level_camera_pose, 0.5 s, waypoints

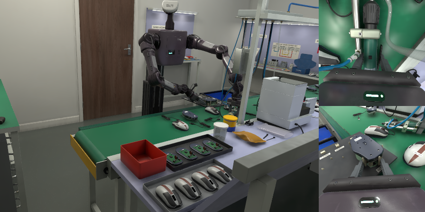R 407 614 2002, 87 49 -2, -2 -1 -100, 49. L 587 621 1752, -1 100 -4, 80 -2 -60, 45. Base. Camera 642, 2 32 95, 100 -6 0
R602653750587549498498499400049 L647655688499600496580498440045 B500500500

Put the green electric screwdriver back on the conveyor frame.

R602654750587550498498500400040 L647656688499600496580498440042
